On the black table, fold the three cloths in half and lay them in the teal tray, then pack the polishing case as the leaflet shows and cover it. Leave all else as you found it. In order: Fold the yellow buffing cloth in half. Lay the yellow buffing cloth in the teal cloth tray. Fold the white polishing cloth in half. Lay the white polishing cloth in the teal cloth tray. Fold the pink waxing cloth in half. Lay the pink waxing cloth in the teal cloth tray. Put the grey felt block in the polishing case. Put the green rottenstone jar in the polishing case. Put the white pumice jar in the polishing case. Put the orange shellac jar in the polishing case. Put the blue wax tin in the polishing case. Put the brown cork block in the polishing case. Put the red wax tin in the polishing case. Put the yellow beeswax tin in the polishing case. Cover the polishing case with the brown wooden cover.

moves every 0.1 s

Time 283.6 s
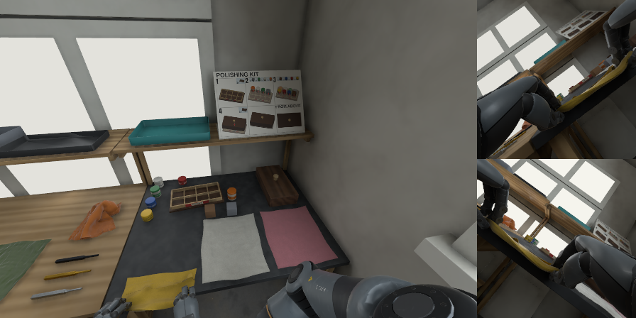C532 R455672317474564572478424561000t516536624i524552625m506551626r487548621e543615299 L412672309500564577500577436000t517464623i524448624m506447625r487452621e439623184 E475532

R500490501497499499500 L500491501497500499500
R500487502497500499500 L499487502497500500500
R500487503497500499500 L499486503497500500500
R500485503497500499500 L499485503496500500500
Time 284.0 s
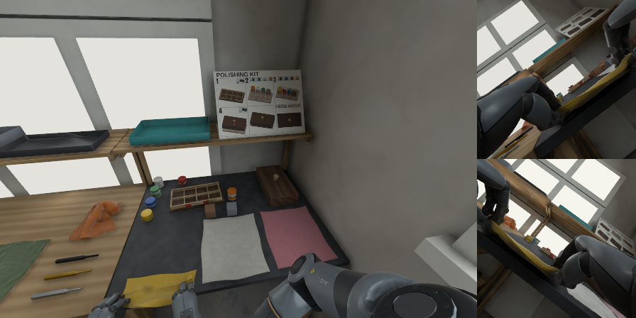C532 R455667318475568569476427564000t515536624i524552625m506551625r487548621e545613302 L411667310501568573501573432000t517463623i524448624m506447625r487453621e436622182 E475532

R500484504497500498500 L499484503496500500500
R499484505497500498500 L499483505496500500500
R499484507496500499500 L499483506496500500500
R499483508496500499500e505490511 L498483508496500500500
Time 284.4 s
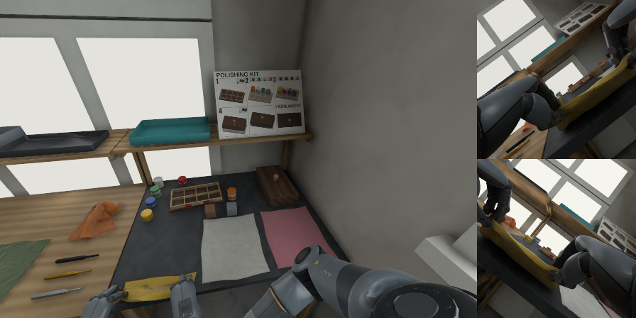C532 R454660320476573564475431568000t515536624i524552625m506551625r487548621e548610306 L411660312501573569501569427000t517463623i524448624m506447625r487453621e431620180 E475532

R499482509496500498500e505489512 L498483509496500500500
R499482511496500498500e506489511 L498482511495500501500
R499483512495500498500e507490510 L498482513495500501500
R499482514495500499500e506489510 L498482513495500500500
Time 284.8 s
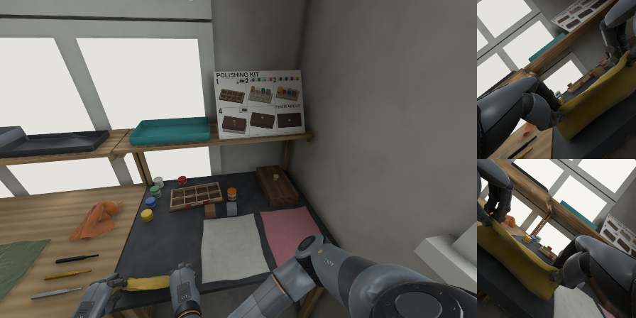C532 R454653324478578559473437573000t515536624i524552625m506551625r487548621e550606311 L411653317500577563500563423000t517463623i524448624m506447625r487453621e421617181 E475532

R499482514496500499500 L498482514495499500500
R499481514497500498500 L498481514496500500500
R500481514497500498500 L498481514496500500500
R500482514497500499500 L499481514497500500500
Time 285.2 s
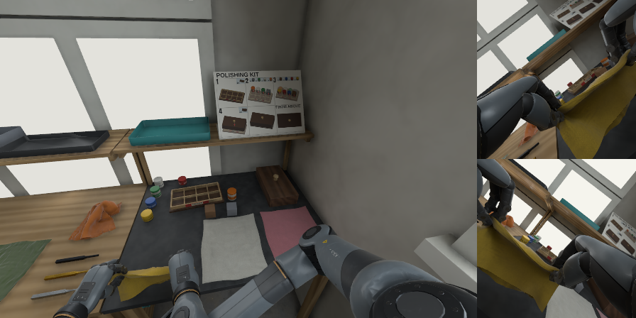C532 R453645330480581555471442576000t515536624i524552625m506551625r487548621e553602314 L410645323500581558501558419000t517463623i524448624m506447625r487453621e410612186 E475532

R501481514 L500481513498500500500e477488513
R501481512499500500500 L500481512
R502481511e504489508 L500481511
R503481510e504489508 L501481510
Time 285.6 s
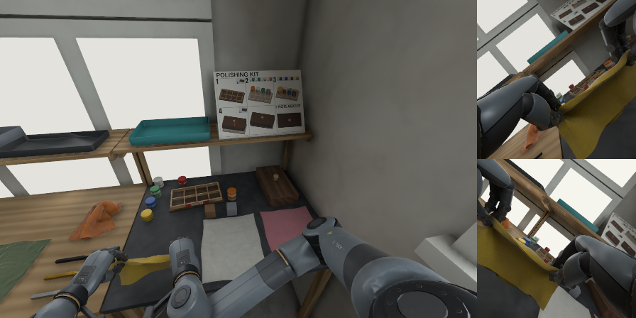C532 R454636335480582553471443577000t515536624i524552625m506551625r487548621e555597318 L411637328500582557501557418000t517463623i524448624m506447625r487453621e402608191 E475532

R503481510e506490507 L502481510
R504482510e506491505 L502482510
R504482510e507490505 L503481510
R504482509 L504482509
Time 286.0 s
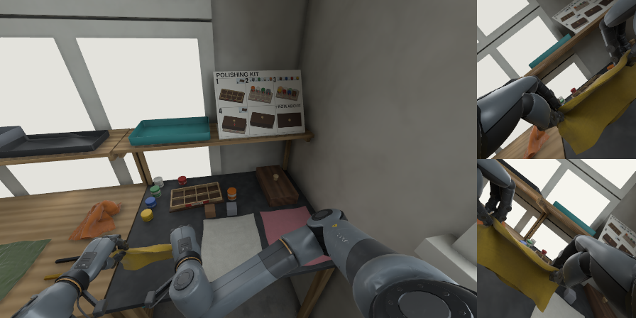C532 R455629339480582554471443577000t515536624i524552625m506551625r487548621e558593320 L412629332501582557501557418000t517463623i524448624m506447625r487453621e397605196 E475532

R505483509 L503483509
R505484508 L503484508
R505485508 L504484508
R505485508 L504485508
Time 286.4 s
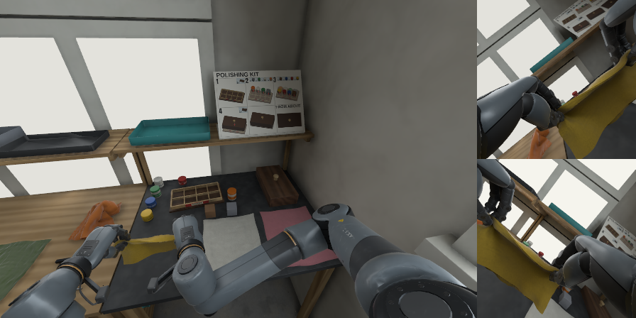C532 R457622343480582553471443577000t515536624i524552625m506551625r487548621e561590322 L414622335501582557501557418000t517463623i524448624m506447625r487453621e394602200 E475532

R505485507 L504485507
R505486506e506490504 L504486507
R505488506 L504488506
R505489506 L503489505
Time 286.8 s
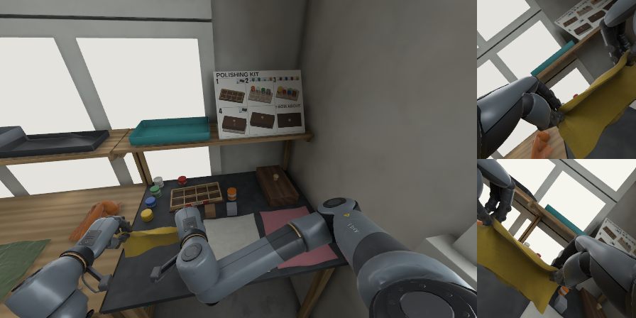C532 R459616345480582554471443577000t515536624i524552625m506551625r487548621e563586323 L416616338501582557501557418000t517463623i524448624m506447625r487453621e392600204 E475532

R504490505 L503490505
L502494503
R501498500 L500498501
R501500500
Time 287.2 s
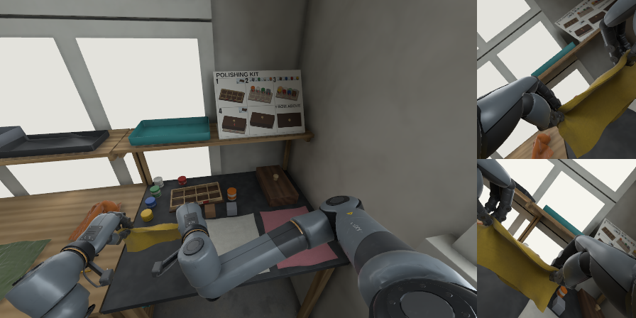C532 R460614346480582554471443577000t515536624i524552625m506551625r487548621e565584323 L417614339501582557500557418000t517463623i524448624m506447625r487453621e391600206 E475532

hold
hold
hold
hold
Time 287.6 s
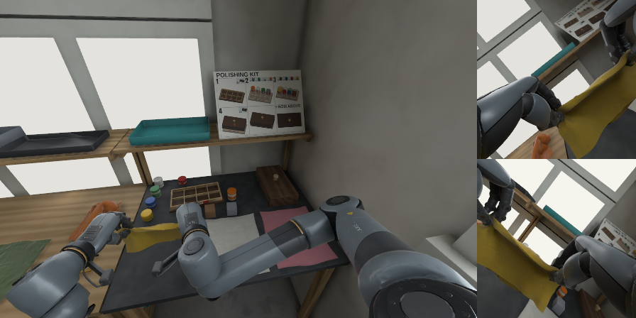C532 R460614346480582554471443577000t515536624i524552625m506551625r487548621e565584323 L417614339501582557500557418000t517463623i524448624m506447625r487453621e391599206 E475532

hold
hold
hold
hold
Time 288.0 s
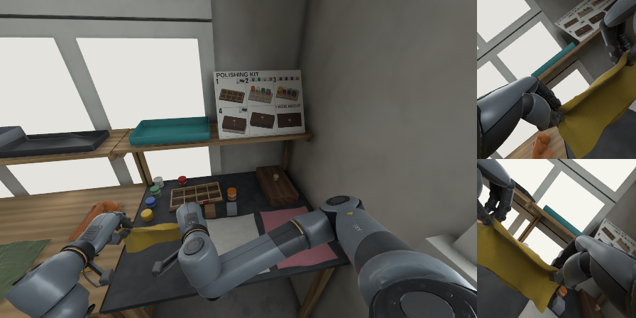C532 R460614347480582554471443577000t515536624i524552625m506551625r487548621e565584323 L417614339501582557500557418000t517463623i524448624m506447625r487453621e391599206 E475532

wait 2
R501499500 L500499500
R502493502 L501493503
R503486505 L502486506
R504481508501500500500 L503481508501500501500
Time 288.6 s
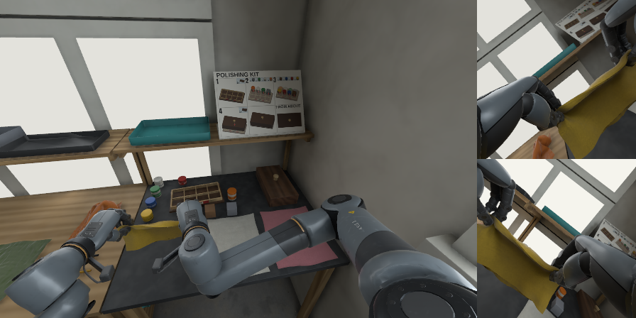C532 R460611347480582554471443577000t515536624i524552625m506551625r487548621e566583324 L417611340501582557501557418000t517463623i524448624m506447625r487453621e390598208 E475532

R504478509e505487504 L503478509
R505476510501500500500e505485504 L504476509501500500500
R505474510502501501500e506486504 L504474510501500500500
R505473510 L504472511502500500500
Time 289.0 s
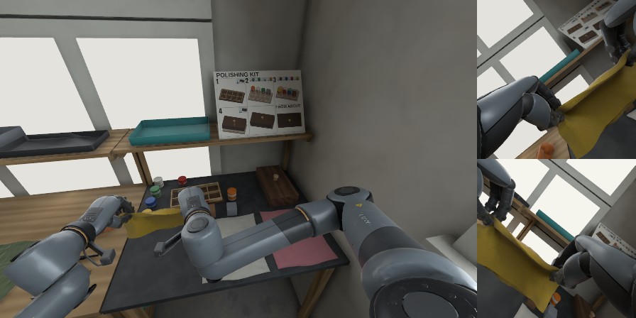C532 R462601351480581555472441576000t515536624i524552625m506551625r487548621e568578325 L419601344500581559500559419000t517463623i524448624m506447625r487453621e387595214 E475532

R505471511501500500500 L505471511
R506469512501500500500 L505469512502500500500
R506468512502500501500e508482502 L506468512e495487520
R506468512 L506467512502500500500e495485520
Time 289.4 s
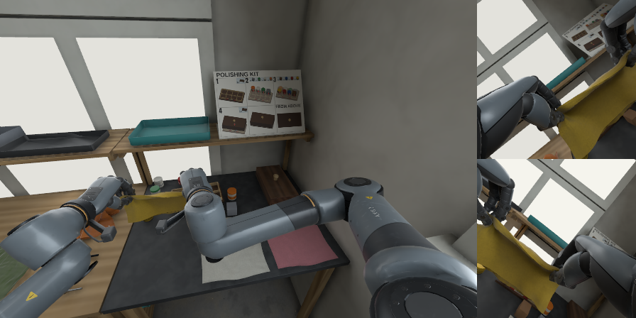C532 R464588356479580557473440575000t515536624i524552625m506551625r487548621e571571326 L421588349500580560500560420000t517463623i524448624m506447625r487453621e385591221 E475532

R506467512502500500500 L506467512
R506467513502500500500 L505466513502500500500
R506467513502500501500 L506466513
R506467512 L506467513502499501500
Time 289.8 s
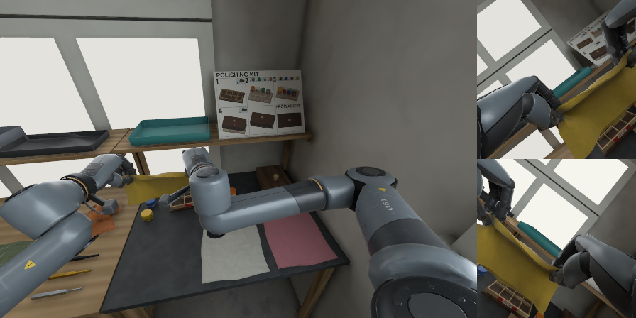C532 R467574362479578558473438574000t515536624i524552625m506551625r487548621e574564327 L424574354501578562500562422000t517463623i524448624m506447625r487453621e384585231 E475532

R506467512502500501500e506482500 L506467512
R506467512 L506467512502500500500
R506468512502500500500 L506467512
R506470512 L505469511502500500500
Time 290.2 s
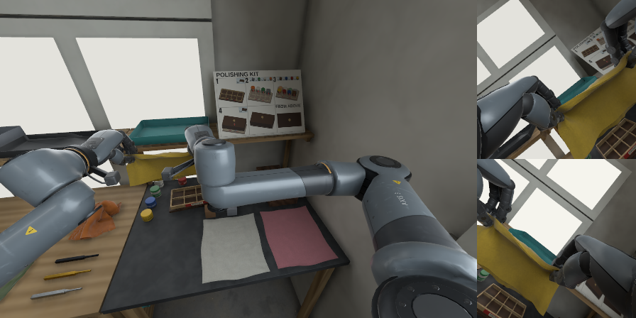C532 R469560367478577560473436572000t515536624i524552625m506551625r487548621e576557327 L427560360500577564500564423000t517463623i524448624m506447625r487453621e385578240 E475532

R505471511501500501500 L505470511
R505472510501500501500 L505472510501500500500
R505473510502500500500e502487499 L505473509502500500500e503483515
R505475509502500500500e503488499 L505476509
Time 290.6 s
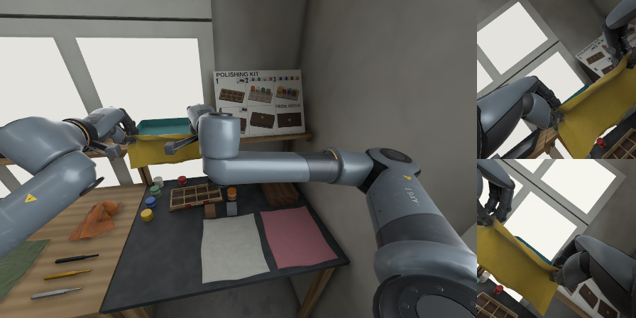C532 R471548372478576561474435571000t515536624i524552625m506551625r487548621e577553326 L429548364500576565500565424000t517463623i524448624m506447625r487453621e386572247 E475532

R504477508e501490499 L504477508
R503480508501500501500e500491499 L503480507501500500500
R503482507e501494500 L503482506
R502490504e500498500 L502490504
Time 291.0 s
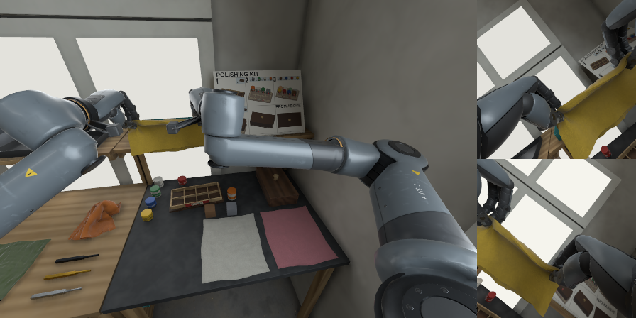C532 R473539375477575563474433570000t515536624i524552625m506551625r487548621e577549326 L430539367500575566500566425000t517463623i524448624m506447625r487453621e388567252 E475532

Re501499500
hold
hold
hold
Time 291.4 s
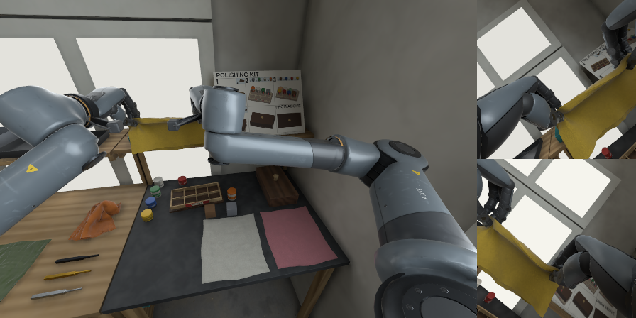C532 R473538376477575563474433570000t515536624i524552625m506551625r487548621e577549326 L431538368500575566500566425000t517463623i524448624m506447625r487453621e388566253 E475532

B501500500
B507500500
B518500500
R499501502 B531500500
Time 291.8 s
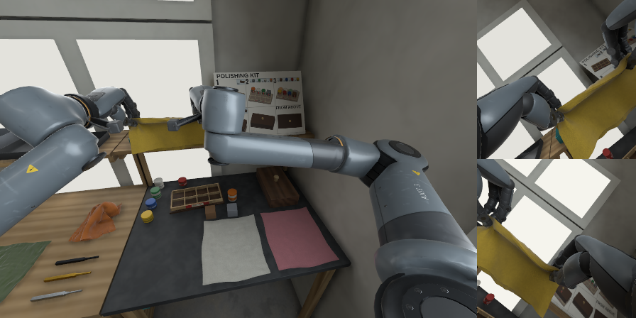C531 R473537376477574563475433570000t515536624i524552625m506551625r487548621e577549328 L431537368500574567500567426000t517463623i524448624m506447625r487453621e387567255 E475532

B542500499
B551500499
L498502504500500500500 B556500500
B558500500
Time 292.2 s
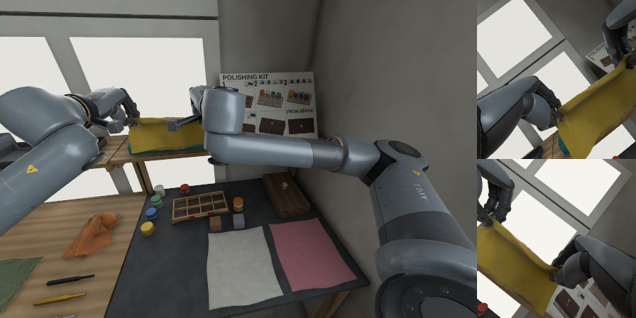C532 R473538375477575563474433570000t515536624i524552625m506551625r487548621e578549326 L431538368500575567500567425000t517463623i524448624m506447625r487453621e388567253 E475532

B557500500
B554500500
B547500500
B537500500
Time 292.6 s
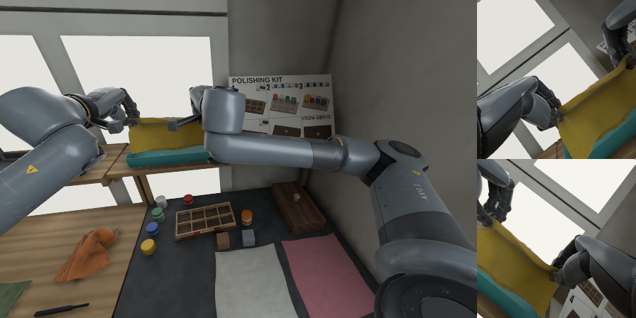C532 R473538375477575562474434570000t515536624i524552625m506551625r487548621e578549325 L431538368500575567500567425000t517463623i524448624m506447625r487453621e388567252 E475532

B525500500
B512500500
hold
hold
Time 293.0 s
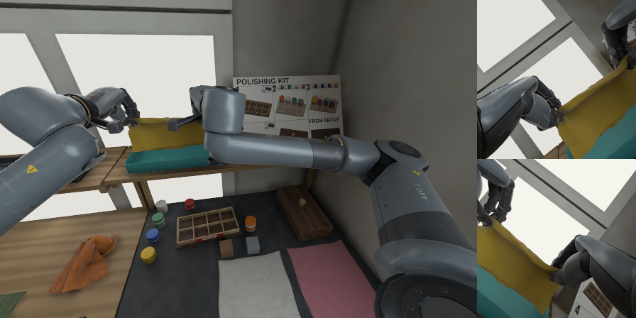C532 R473538375477575562474434570000t515536624i524552625m506551625r487548621e578549325 L431538368500575567500567425000t517463623i524448624m506447625r487453621e388567252 E475532

hold
hold
hold
hold
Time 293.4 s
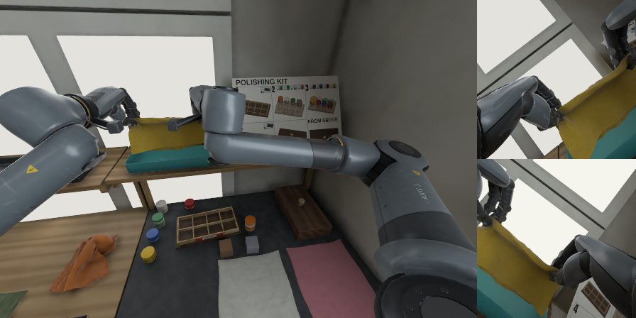C532 R473538375477575563474433570000t515536624i524552625m506551625r487548621e578549326 L431538368500574567500567426000t517463623i524448624m506447625r487453621e388567253 E475532

hold
hold
hold
hold
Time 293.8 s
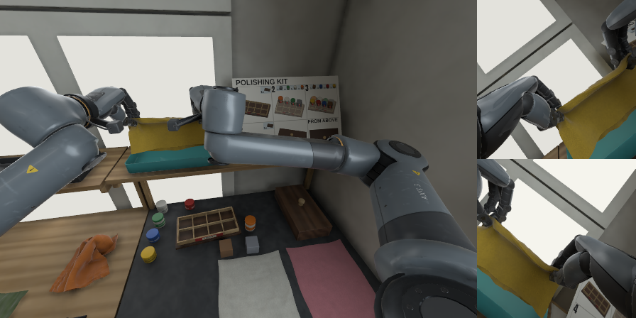C532 R473538375477574563475433570000t515536624i524552625m506551625r487548621e577549326 L431538368500574567500567426000t517463623i524448624m506447625r487453621e388567253 E475532

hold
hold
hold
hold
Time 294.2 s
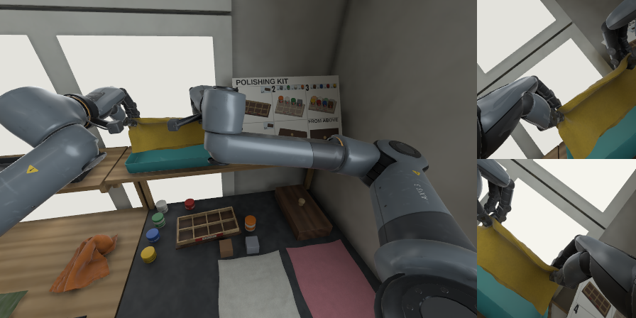C532 R473538375477575563474433570000t515536624i524552625m506551625r487548621e578549326 L431538368500574567500567426000t517463623i524448624m506447625r487453621e388567253 E475532

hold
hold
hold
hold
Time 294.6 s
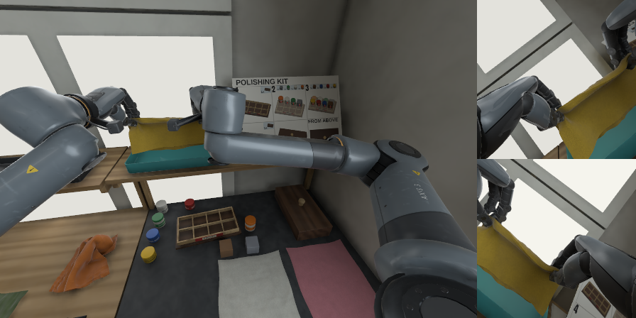C532 R473538375477575563474433570000t515536624i524552625m506551625r487548621e578549326 L431538368500574567500567426000t517463623i524448624m506447625r487453621e388567253 E475532

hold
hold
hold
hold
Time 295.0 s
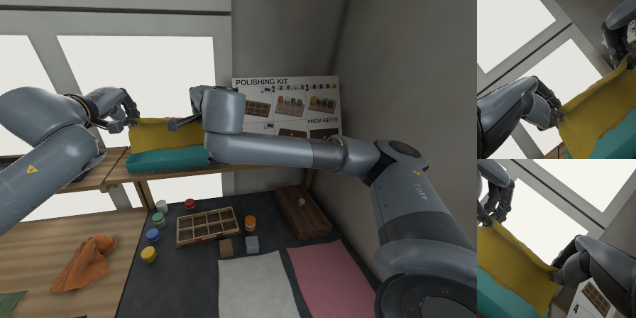C532 R473538375477575563474433570000t515536624i524552625m506551625r487548621e577549326 L431538368500574567500567426000t517463623i524448624m506447625r487453621e388567253 E475532

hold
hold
R499501504 L499501504
R499501508 L498501508
R498502510 L498502510
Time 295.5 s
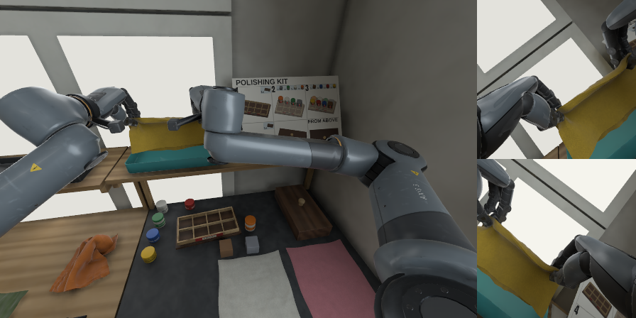C532 R473538377477575563474433570000t515536624i524552625m506551625r487548621e577549327 L430538370500574567500567426000t517463623i524448624m506447625r487453621e389567254 E475532

R498502511 L498502511
R498502512 L497502511
R498502512 L497502511
R498503512 L497502512
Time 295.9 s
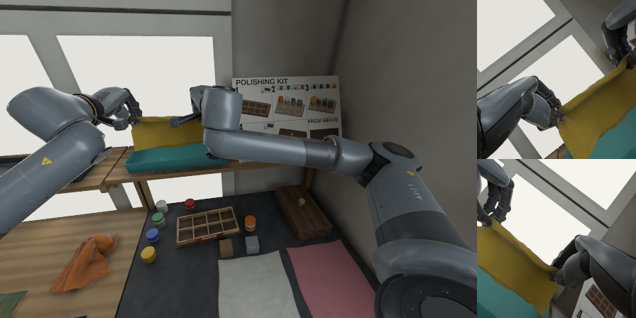C532 R472539382477575562475433570000t515536624i524552625m506551625r487548621e576550327 L429539374500574567500567426000t517463623i524448624m506447625r487453621e390566256 E475532

R498503512 L497502513
R498503514 L497503514
R498503515 L497503514
R497503515 L497503514
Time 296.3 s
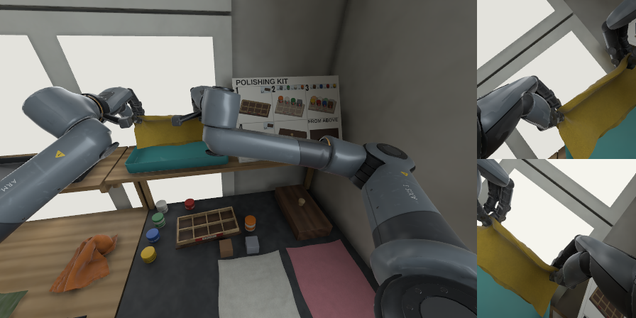C532 R470541388477575562474433570000t515536624i524552625m506551625r487548621e574551328 L428540380500575567500567425000t517463623i524448624m506447625r487453621e393566259 E475532

R497503515 L497503514
R497503515e496500502 L496504515
R498503515e497499502 L496504516
R497504516 L496504516
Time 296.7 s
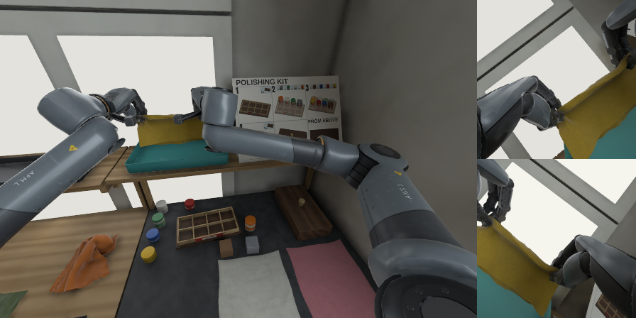C532 R469542395477575562474434570000t515536624i524552625m506551625r487548621e572552329 L427542387500575567500567425000t517463623i524448624m506447625r487453621e396565263 E475532

R497504516 L497504516
R497504517 L497505516
R497504518 L496504517
R497504518 L496504518
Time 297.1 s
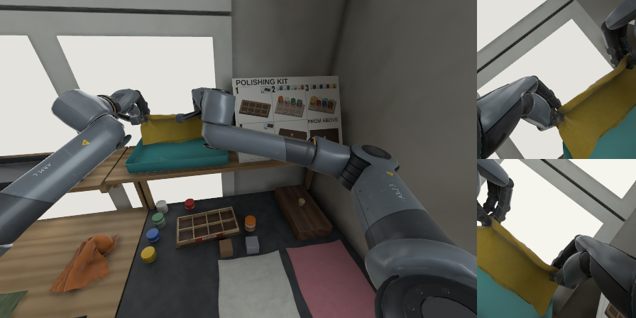C532 R468544402477575562474434570000t515536624i524552625m506551625r487548621e569553330 L425544394500575567500567425000t517463623i524448624m506447625r487453621e399564267 E475532

R497504518 L496504518
R498505518 L496505518
R498505519501500500500 L496505518
R497506519 L496505519
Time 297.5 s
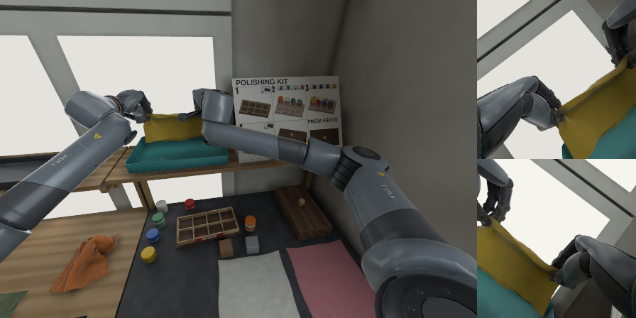C532 R466546410477575563474433570000t515536624i524552625m506551625r487548621e565555331 L424546403500575567500567425000t517463623i524448624m506447625r487453621e404562272 E475532

R497506519e492499502 L496506519
R498507518 L496506518e513492509
R498507518 L496507517
R498507516 L497506515
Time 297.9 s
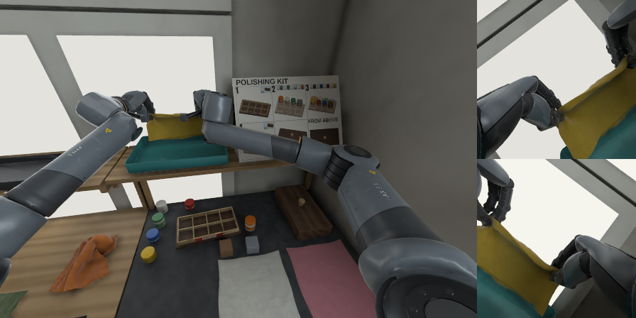C532 R465549418477574563474433570000t515536624i524552625m506551625r487548621e561555331 L422549411500575567500567425000t517463623i524448624m506447625r487453621e411559276 E475532

R498509515 L497509515
R498511515 L496511515
R498514516499500500500 L497513515
R498516514498500499500 L497515513498499500500
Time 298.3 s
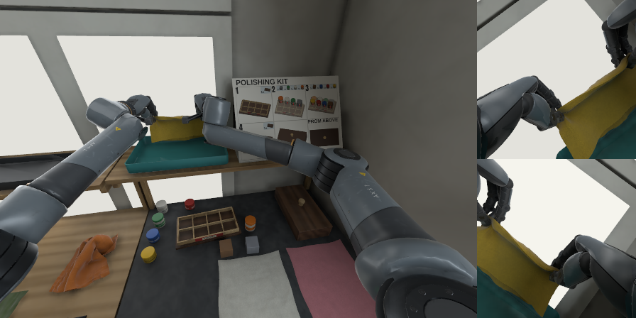C532 R463554425477575562474434570000t515536624i524552625m506551625r487548621e557557332 L421554417500575567500567425000t517463623i524448624m506447625r487453621e418556280 E475532

R499516510497500499500 L498515510497499500500
R501516503497500499500 L499514503497500500500
R502515496496500499500 L501514495496500500500
R502513489494500498500 L501513489494500500500
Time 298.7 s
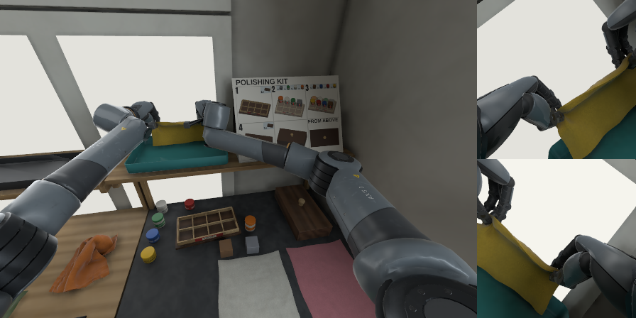C532 R463561427478578559473438573000t515536624i524552625m506551625r487548621e555558332 L421560419500578563500563422000t517463623i524448624m506447625r487453621e422555282 E475532

R502511485494500497500 L501513485493500500500
R503511485494500497500 L502511484493500500500
R503510486493500498500 L502510485492500500500
R503509486493500498500 L503509486492500500500
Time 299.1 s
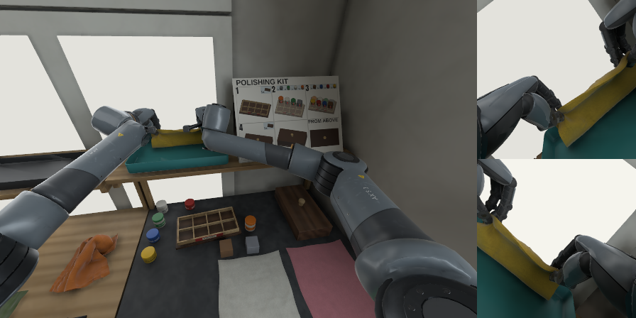C532 R464566421481584551471446579000t515536624i524552625m506551625r487548621e558558332 L422566413500584554500554416000t517463623i524448624m506447625r487453621e416559279 E475532

R504508485493500497500 L503508485493500500500
R503508485493500497500 L502508484493500500500
R502507486493500497500 L501507484493500500500
R502507487494500497500 L502507486493500500500
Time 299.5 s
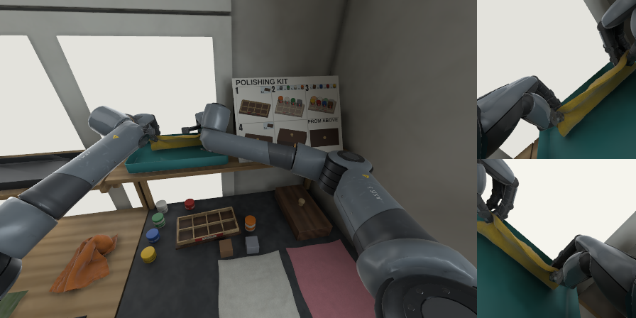C532 R465570414485589542469455584000t515536624i524552625m506551625r487548621e560558332 L423570407500589546500546411000t517463623i524448624m506447625r487453621e411560276 E475532

R503507487494500498500e505494500 L502507487492500500500e493497495
R503508488493500498500 L502508487492500500500e493497496
R503507489493500498500 L502507488493500500500e494498496
R502507489493500497500 L501508488493500500500
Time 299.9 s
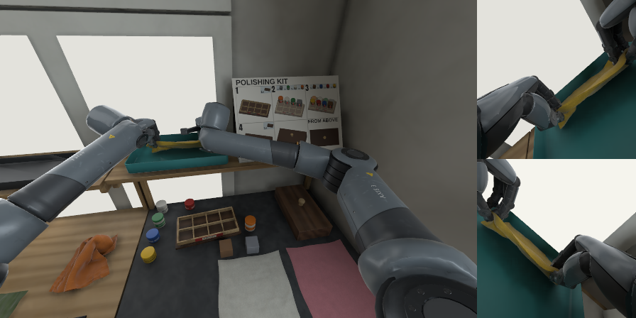C532 R466573409487593533468464588000t515536624i524552625m506551626r487548621e561556331 L424573401500593536500536407000t517463623i524448624m506447625r487453621e408560275 E475532

R502507489494500497500 L501507488493500501500
R502506489495500498500 L501507488493500501500
R502506490495500498500 L501506489494500500500
R502506491495500498500 L501506490495500500500
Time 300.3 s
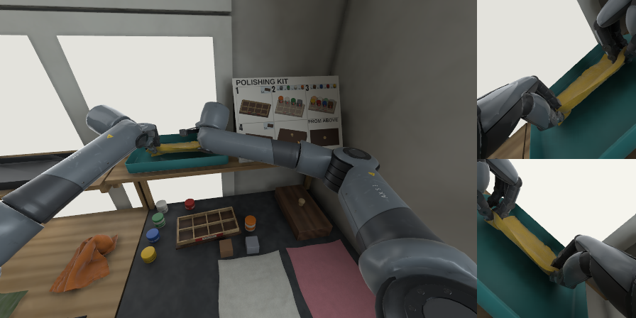C532 R467576404491596526467473590000t515536624i524552625m506551626r487548621e562556331 L425576396500596527500527404000t517463623i524448624m506447625r487453621e407560274 E475532

R502505491496500499500 L501505490496500500500
R502505491496500499500 L501505491496499500500
R502505492497500499500 L501504492496499500500
R501503495498500499500 L500502494
